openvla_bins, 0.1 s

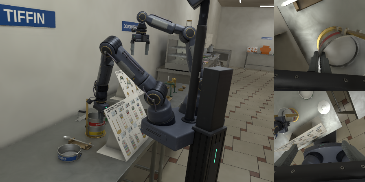R 18 -246 1454, -7 96 26, 76 -12 64, 110. L -229 188 1414, -7 96 26, -64 -25 73, 5. Base. Camera 684, 7 -96 -26

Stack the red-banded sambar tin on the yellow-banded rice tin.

128 128 128 128 128 128 255 128 128 128 128 128 127 82 128 128 128
